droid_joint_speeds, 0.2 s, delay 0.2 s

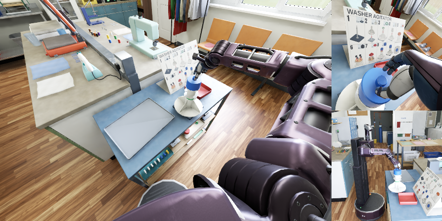R joints 117 72 -120 99 68 -56 75, 545 -372 1070, 15 22 -97, 83 -56 0, 37, tips 12 14 104, 19 64 106, 4 63 105, -9 34 50, -18 33 46. Torso joints 706. Base. Head -22 51. Camera 121 -31 1421, 58 -23 -78, -37 -93 0

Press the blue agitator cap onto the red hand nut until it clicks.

[0.03, 0.01, 0.03, -0.01, 0.03, -0.04, -0.04, 0.56, 0.000, 0.000, 0.000, 0.000, 0.000, 0.000, 0.000, 0.000, 0.000, 0.000, 0.000, 0.000, 0.000, 0.002, 0.006, 0.000, 0.000, 0.000, 0.00, 0.00, 0.00]
